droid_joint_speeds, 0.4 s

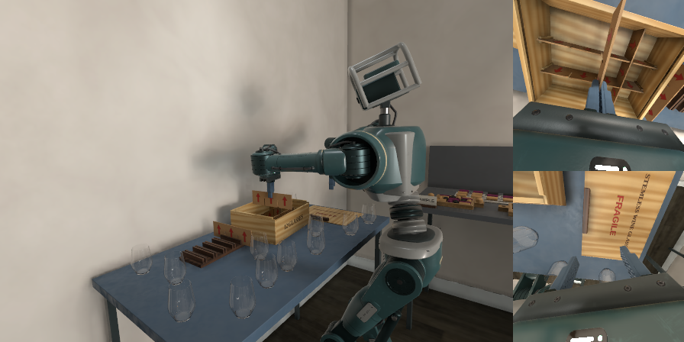R joints 122 61 -122 131 -81 77 45, 339 -235 979, 1 1 -100, 34 -94 0, 76. L joints 87 15 -85 76 86 -94 65, 519 38 964, 0 0 -100, -7 100 0, 2. Torso joints 394. Base. Camera -281 1076 1281, 64 -75 -15, -77 -64 -4

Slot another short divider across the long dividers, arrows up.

[0.00, 0.00, 0.00, 0.00, 0.00, 0.00, 0.00, 0.31, -0.06, 0.00, -0.02, -0.01, -0.05, 0.05, -0.01, 1.00, 0.000, 0.000, 0.000, 0.000]
